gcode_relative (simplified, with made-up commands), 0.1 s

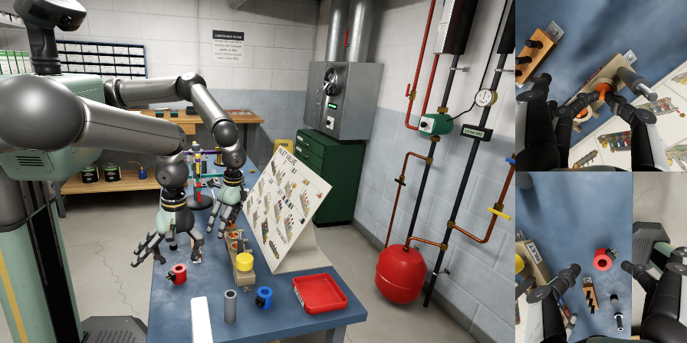R 427 -240 86, 1 0 -100, -99 -13 -1, 61, tips 0 -41 144, 23 100 131, 0 38 146, -23 102 129. L 557 -14 62, -4 8 -100, 60 80 4, 4, tips 0 13 144, 23 -79 145, 0 -9 146, -23 -77 145. Base. Camera 569 -884 564, 8 94 -35, 100 -7 5

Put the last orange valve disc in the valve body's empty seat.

T1 G91 G1 X0.0 Y0.0 Z0.0 A0.0 B0.0 C0.0 S61.8
T2 G91 G1 X-0.1 Y1.9 Z-0.3 A-2.1 B-0.4 C0.0 S0.0
